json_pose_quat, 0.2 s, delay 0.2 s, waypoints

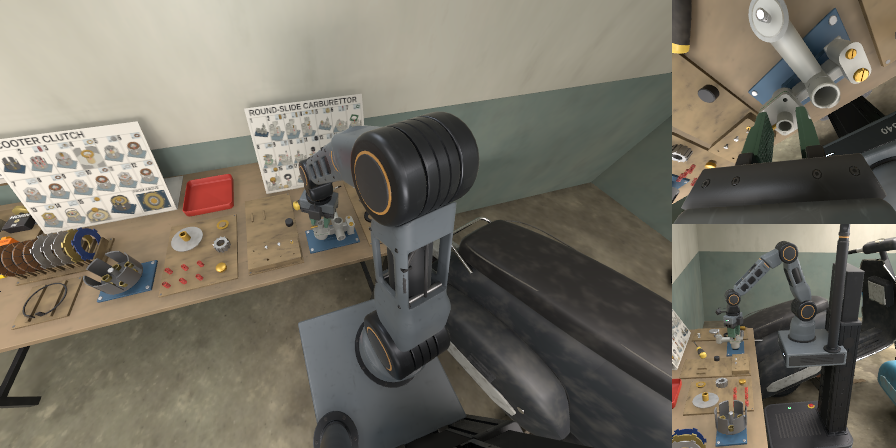R 432 65 96, 0 0 -100, -54 -84 0, 30. Base. Head -17 54. Camera 11 145 650, 57 -17 -80, -29 -96 0
{"arm": {"position": [0.432, 0.065, 0.096], "rotation": [0.001, -0.960, 0.280, 0.000], "gripper": 0.030}, "base": [0.000, 0.000, 0.000], "head": [-0.295, 0.935]}

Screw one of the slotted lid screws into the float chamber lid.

{"arm": {"position": [0.434, 0.086, 0.117], "rotation": [0.001, -0.976, 0.216, -0.004], "gripper": 0.020}, "base": [0.000, 0.000, 0.001]}
